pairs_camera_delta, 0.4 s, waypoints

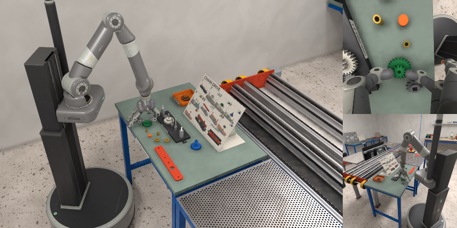R -155 46 2138, 0 80 60, -98 13 -17, 26, tips 0 -27 158, 30 113 166, 0 22 160, -30 112 167. Base. Camera 1352, 0 -80 -60

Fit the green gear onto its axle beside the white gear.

position x=+38 y=-36 z=-36 rotation rx=+0.1 ry=-3.9 rz=-2.6 grip=-15 thumb thumb_x=+0 thumb_y=+7 thumb_z=-3 index index_x=+0 index_y=-13 index_z=+8 middle middle_x=+0 middle_y=-10 middle_z=-4 ring ring_x=+0 ring_y=-13 ring_z=+8 | base forward=+0 left=+0 turn_left=+0.0
